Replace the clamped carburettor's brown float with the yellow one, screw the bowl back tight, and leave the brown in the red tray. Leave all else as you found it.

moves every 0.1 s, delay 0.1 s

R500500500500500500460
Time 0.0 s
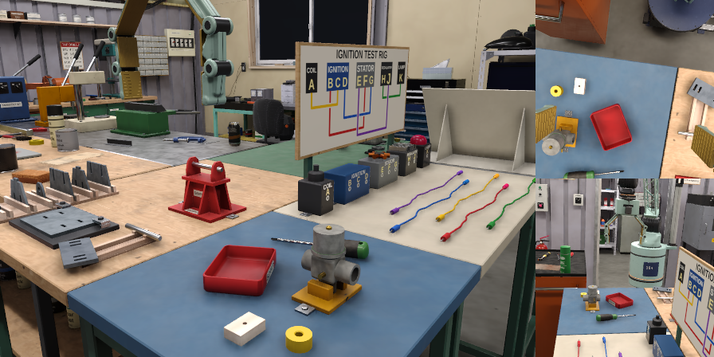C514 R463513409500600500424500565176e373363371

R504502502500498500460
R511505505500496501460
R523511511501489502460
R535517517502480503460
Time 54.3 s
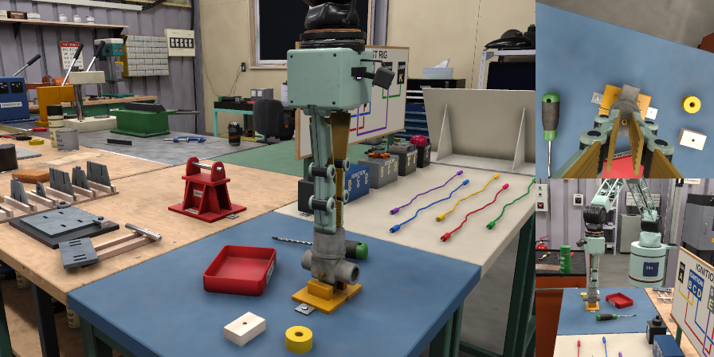C514 R521556409500600500433500425015e425409380

R500500500500543500500
R500500500501544500500
R500500500501544500500
R500500500500544500500
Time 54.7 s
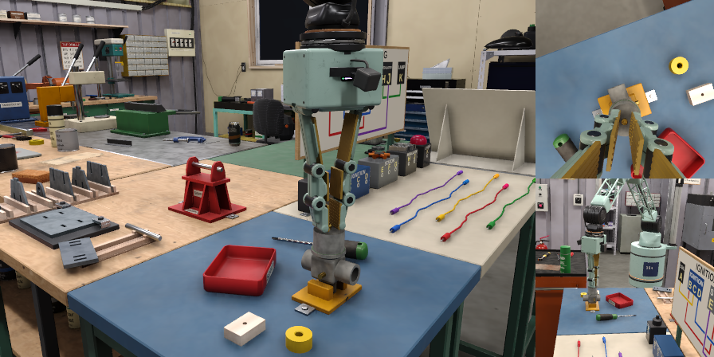C514 R521556409500600500404500471015e426409379

R500500500500543500500
R500500500500543500500
R500499500500543500500
R500500501500544500500
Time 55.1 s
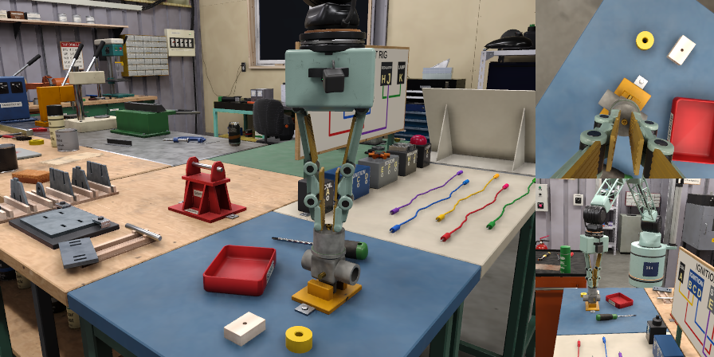C514 R521556409500600500405500532015e425409379

R500500500500544500500
R500500499500543500500
R500500500500543500500
R500500500500536500500
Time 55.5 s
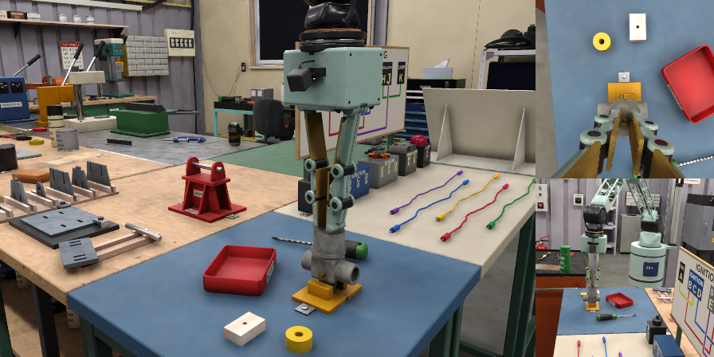C514 R521556409500600500442500582015e425409379

R500500500500520500500
hold
hold
R500500500500499500493
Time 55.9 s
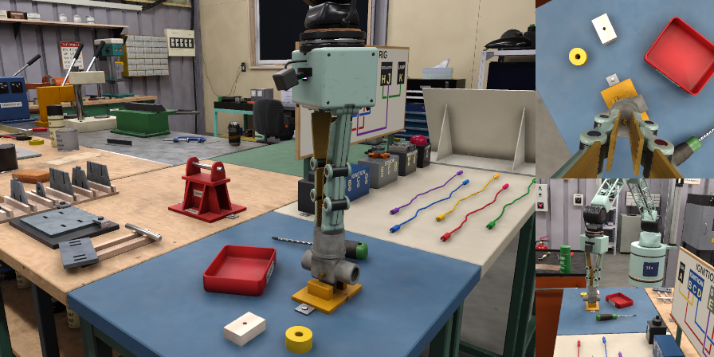C514 R521556409500600500472500596015e425409380

hold
hold
hold
R500500500500498500497
R500500500500484500500
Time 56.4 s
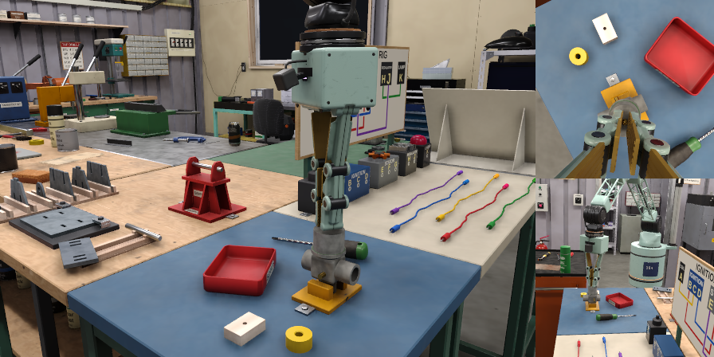C514 R521556409500600500471500596007e425409380

R500500500500468500500
R500500500500459500500
R500500500500456500500
R500500500500456500500
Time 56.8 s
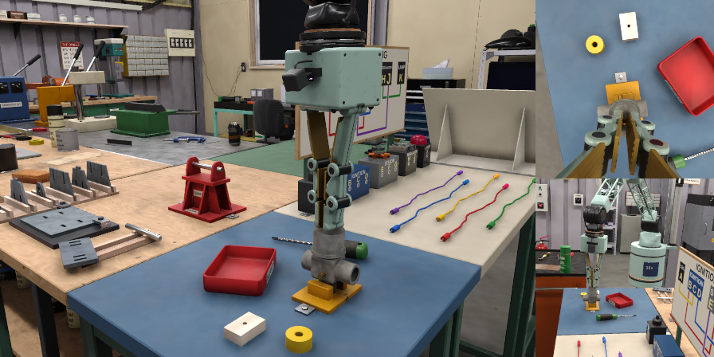C514 R521556409500600500439500579007e425408379

R500500500500456500500
R500500500500457500500
R500500500500457500500
R500500500500456500500
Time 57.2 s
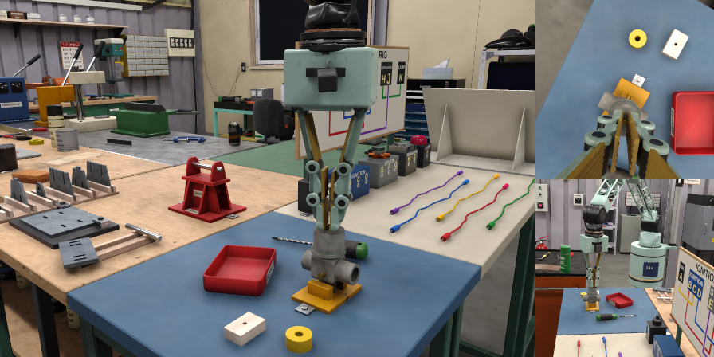C514 R521556409500600500402500521007e425409379

R500500500499456500500
R500500501499457500500
R500500501500457500500
R500500500500456500500
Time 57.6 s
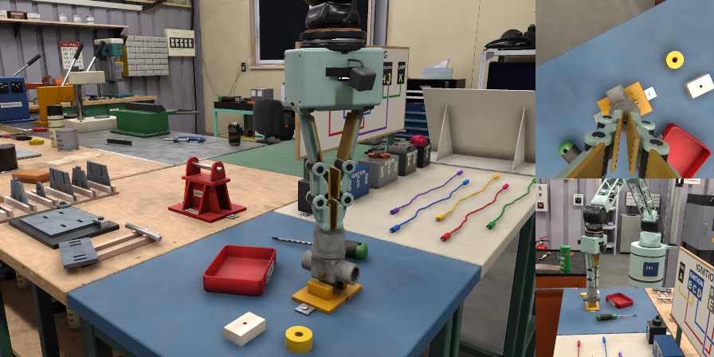C514 R521556409500600500406500466007e426409380

R500500500500456500500
R500500500500456500500
R500500500500457500500
R500500500500456500500
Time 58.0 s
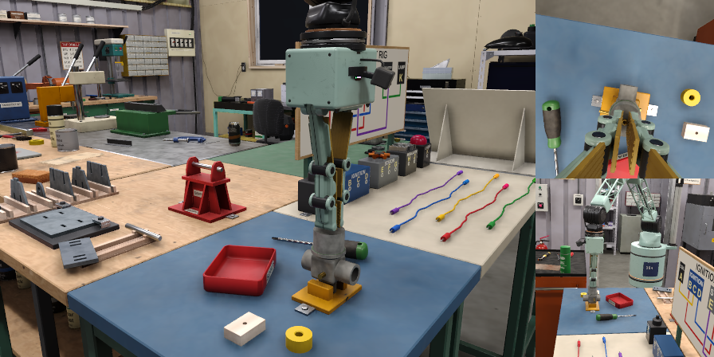C514 R521556409500600500443500418007e426409379

R500500500500456500500
R500500500500457500500
R500500500500469500500
hold
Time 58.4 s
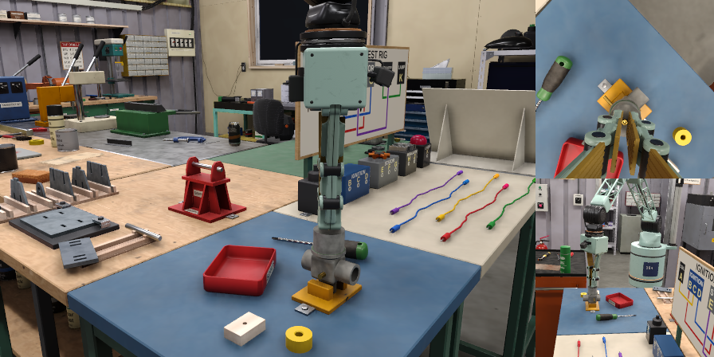C514 R521556409500600500502500400007e425409379

R500500500500497500500
hold
hold
R500499500
R500498500
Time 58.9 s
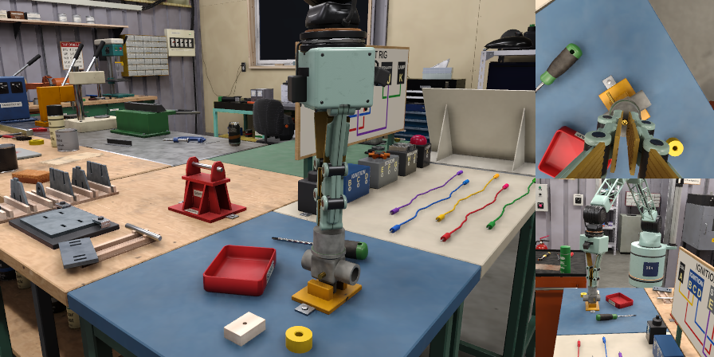C514 R521556409500600500515500401007e425409379

hold
R500499500
hold
hold
R500496500
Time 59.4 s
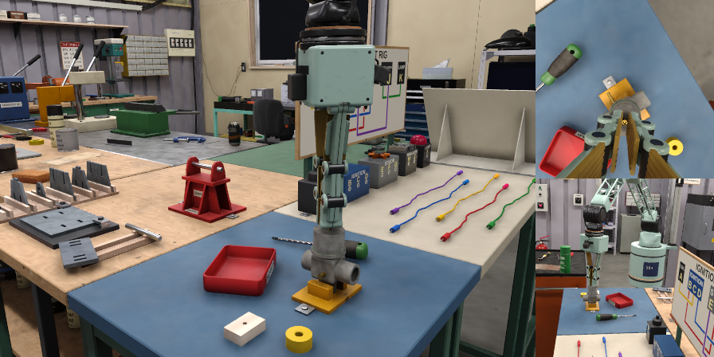C514 R521555409500600500515500401007e425408379

R499493500
R495490496
R489493491500501500500
R479498482
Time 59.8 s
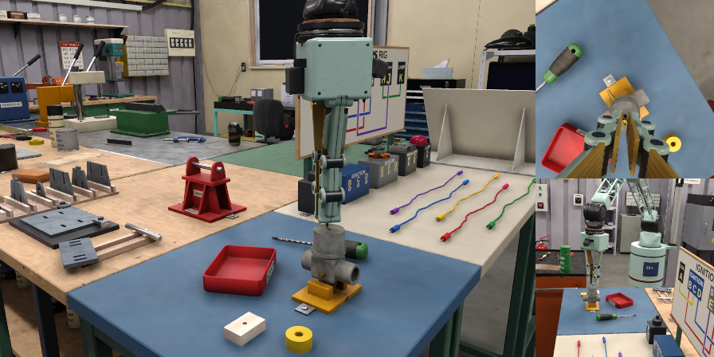C514 R519553407500600500514500401007e423405378

R469504475500502501500
R463510470500503501500
R461514469
R461519469500502501500
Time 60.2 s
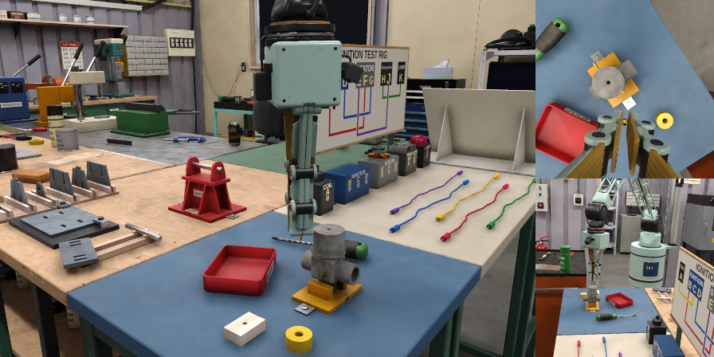C514 R508555398501600500511500401007e418398374

R463522470499503501500
R468527474499503501500
R473531478
R483532486499501502500
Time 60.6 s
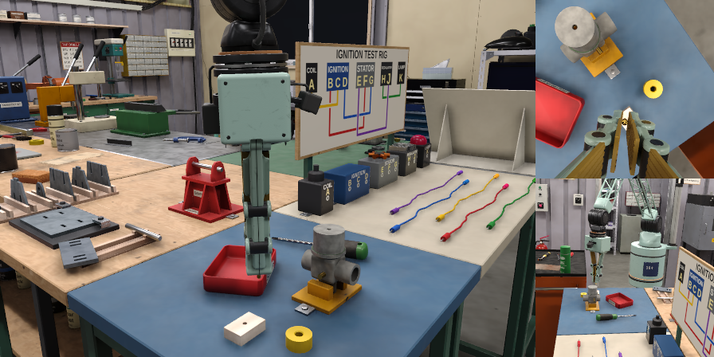C514 R493565386502600501508501400007e415393368

R492529494499501502500
R497520499
R499514500
hold
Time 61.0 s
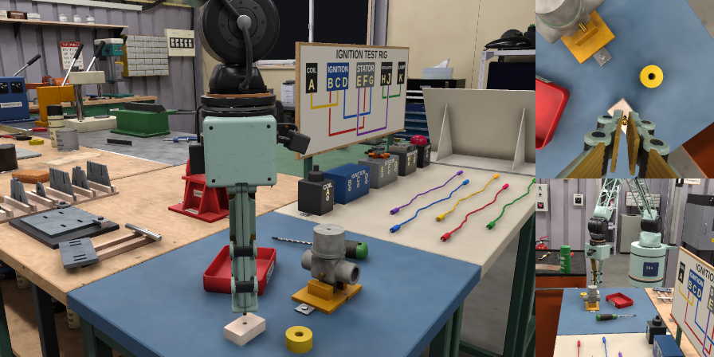C514 R490575383500600500507500400007e419397367

hold
R500499500
hold
R500501500
R500502500
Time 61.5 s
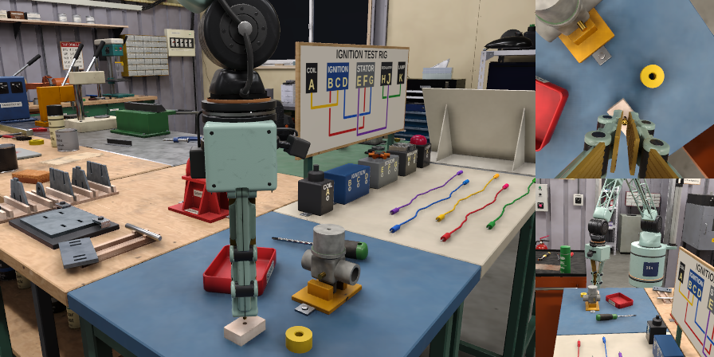C514 R490576383500600500507500400007e420398368

R500504500
R499505500
R499504499
R500503500
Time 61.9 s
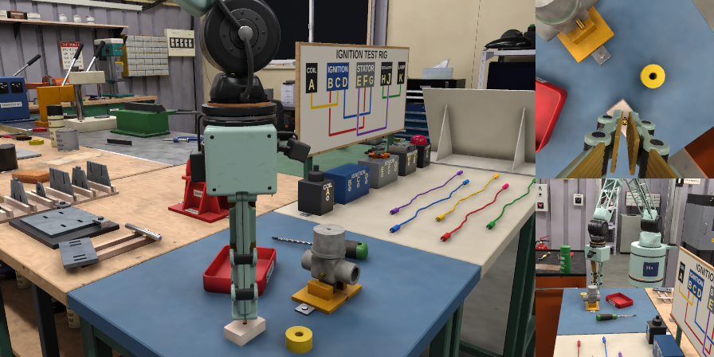C514 R489578383500600500507500400007e421399368

R501502500
hold
hold
hold
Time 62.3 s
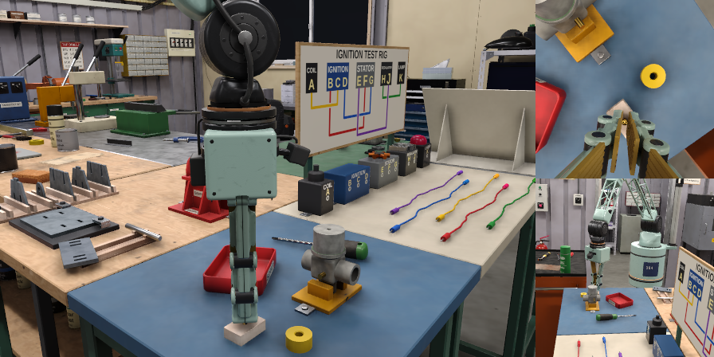C514 R490579383500600500507500400007e421399368

R500503500
R499506500
R500507500
R500505500
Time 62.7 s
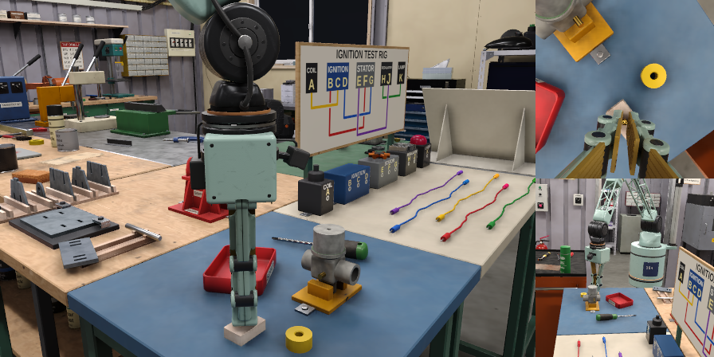C514 R490581383500600500507500400007e422400368

hold
hold
R500501500500500500512
hold
hold
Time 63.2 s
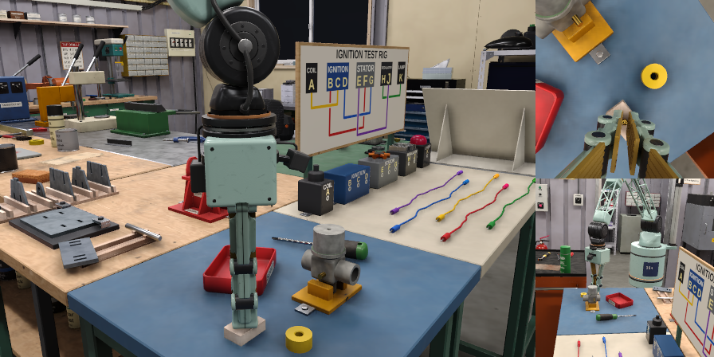C514 R490581383500600500507500400010e422401368

hold
hold
hold
R500493500
R501483501500500500540
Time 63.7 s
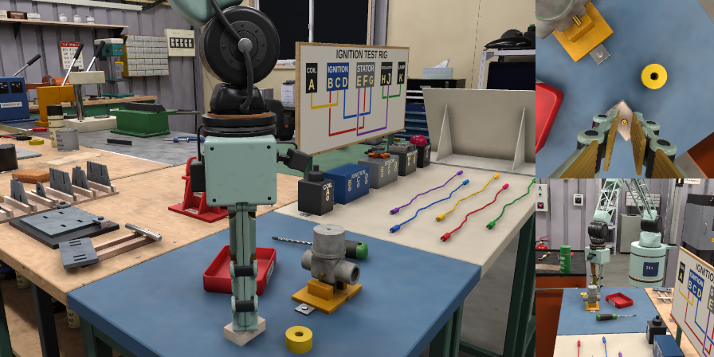C514 R490581383500600500507500400019e422401368

R505466504500500500540
R511455509500500500540
R520451517500500500540
R529455524500500500527
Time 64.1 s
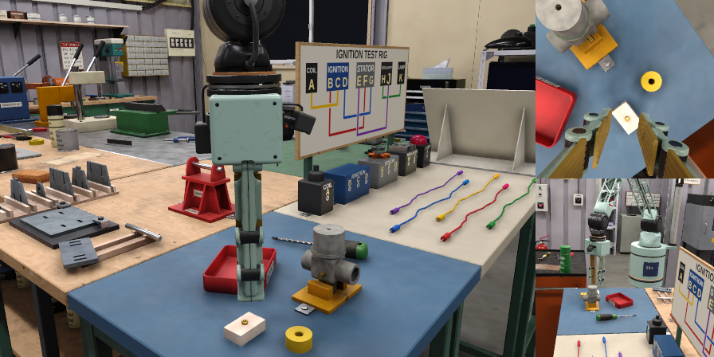C514 R493566386500600500507500400047e417395368

R537465530
R542473533
R544482535
R544488535
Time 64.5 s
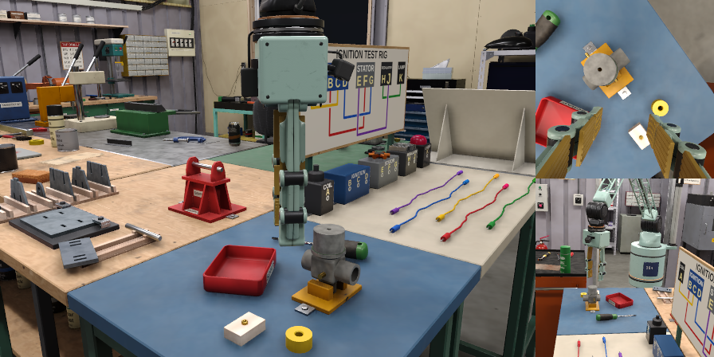C514 R507552398500600500507500400066e416395372

R536496529
R527503522
R515509512
R506512504
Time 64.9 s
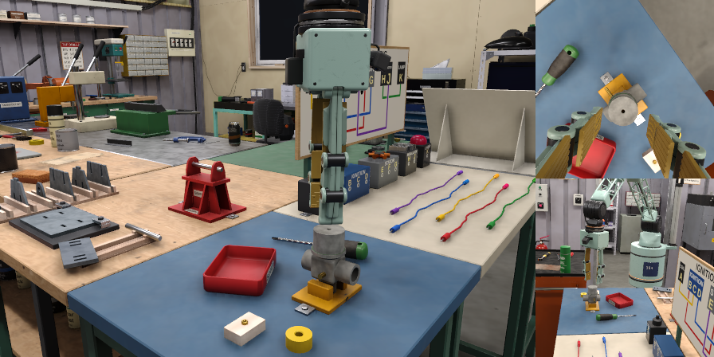C514 R521551408499600499507499400066e423406379

R501509500
hold
hold
hold
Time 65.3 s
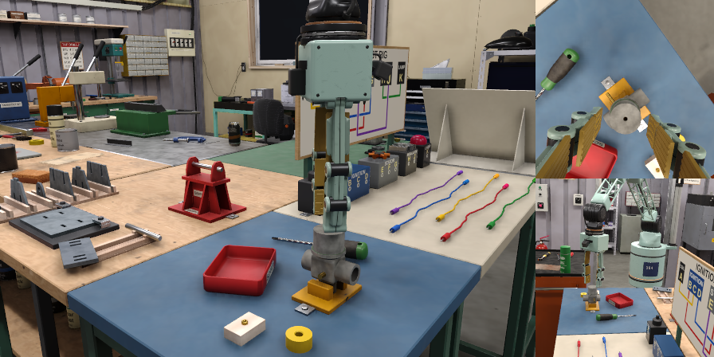C514 R521554409500600500507500400066e425408379

R500510499
R501519499
R501521499
R500514500
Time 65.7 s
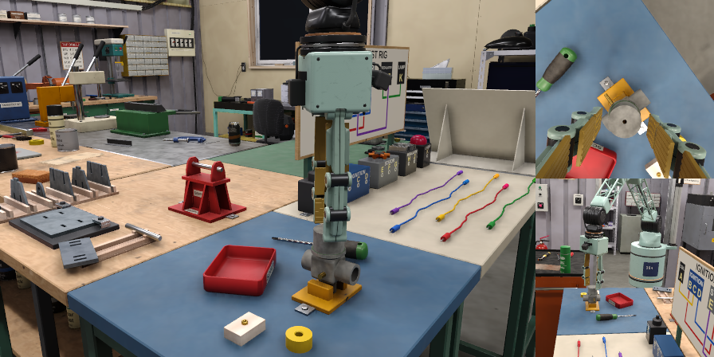C514 R522560408500600500507500400066e427410380

R499505500
R500502501
hold
R500499500500500500478
